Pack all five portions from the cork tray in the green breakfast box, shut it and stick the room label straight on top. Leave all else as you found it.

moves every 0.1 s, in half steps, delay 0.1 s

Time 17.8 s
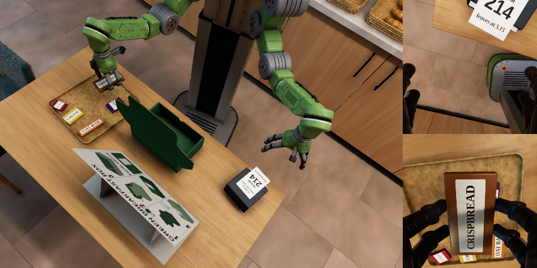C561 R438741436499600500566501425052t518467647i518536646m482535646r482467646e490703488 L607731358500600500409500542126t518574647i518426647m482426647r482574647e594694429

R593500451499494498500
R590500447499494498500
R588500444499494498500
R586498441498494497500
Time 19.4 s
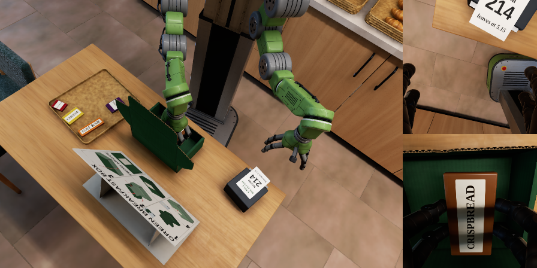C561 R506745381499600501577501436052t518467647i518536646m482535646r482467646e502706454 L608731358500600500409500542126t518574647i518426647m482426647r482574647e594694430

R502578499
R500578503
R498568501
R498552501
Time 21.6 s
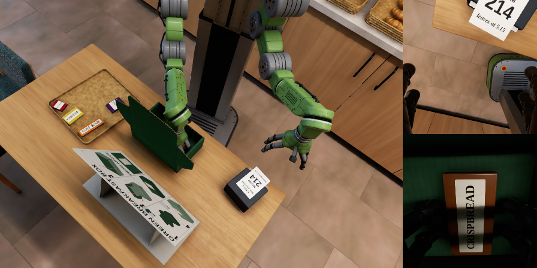C561 R508770379500600500577500436071t518458647i518545646m482544646r482457647e502715456 L608731358500600500409500542126t518574647i518426647m482426647r482574647e594694430

R498420501i500498500m500498500r500501500
R498404501i500495500m500496500r500503500
R498404504t500503500i500497500m500497500
R488416511t500505500i500493500m500493500r500507500
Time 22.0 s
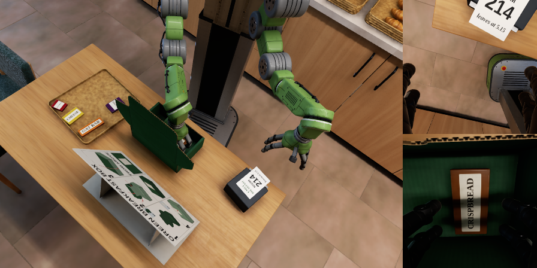C561 R508756379500600499577500436071t518458647i518546646m482545646r482456647e502712454 L608731358500600500409500542126t518574647i518426647m482426647r482574647e594694430

R474432521i500489500m500489500r500510500
R450458541502502499500t500505500m500495500r500505500
R432480559t500505500i500495500m500495500r500505500
R423492568501502502500t500502500
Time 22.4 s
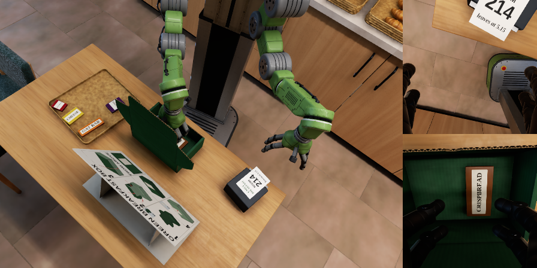C561 R502742384500600499576499435057t518463647i518536646m482536646r482464647e500707457 L608731358500600500409500542126t518574647i518426647m482426647r482574647e594694430

R419498568501504502500t500505499i500493499m500491499r500509499
R417500570t500501500i500499500m500499500r500501500
R417500570503504500500t500505499i500494499m500495499r500505499
R417500570t500499500i500502500m500502500r500498500
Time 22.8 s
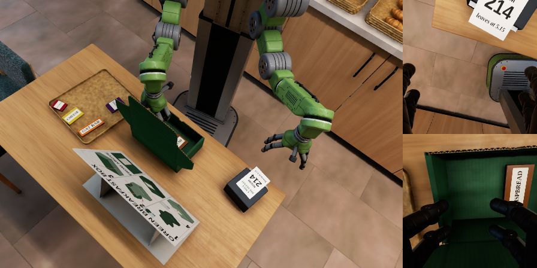C561 R485741399501600499575499434047t518468646i518531646m482531646r482469646e495707470 L607731358500600500409500542126t518574647i518426647m482426647r482574647e594694430

R417500570501502502500
R418498571501502502500i500502501m500502501
R418498571501504502500i500501501
R417500570
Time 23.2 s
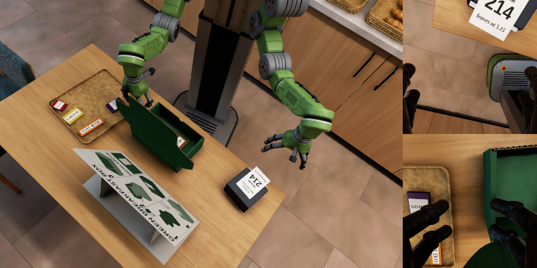C561 R467741413501600499574499432049t518467646i518533646m482532646r482468646e493706481 L608731358500600500409500542126t518574647i518426647m482426647r482574647e594694429

R419500566501504502500
R423502553
R427502535502502503500
R430504509502504503500
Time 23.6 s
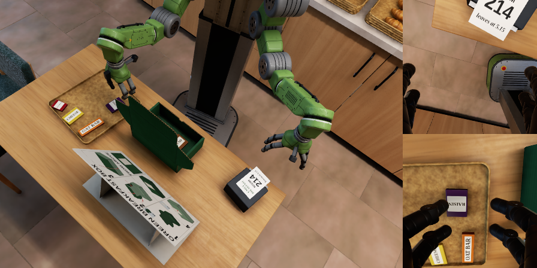C561 R450741427501600499572499430049t518467646i518533647m482533647r482468646e492706486 L607731358500600500409500542126t518574647i518426647m482426647r482574647e594694429

R434506483
R441508456500502500500
R446508435500502500500
R450508420500504503500
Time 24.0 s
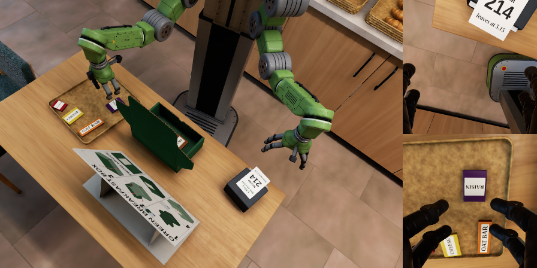C561 R436743423501600500570500429049t518467646i518533647m482533647r482468646e483705478 L607731358500600500409500542126t518574647i518426647m482426647r482574647e594694429

R451508412
R452508409497502502500
R456508416497504502500
R474502447
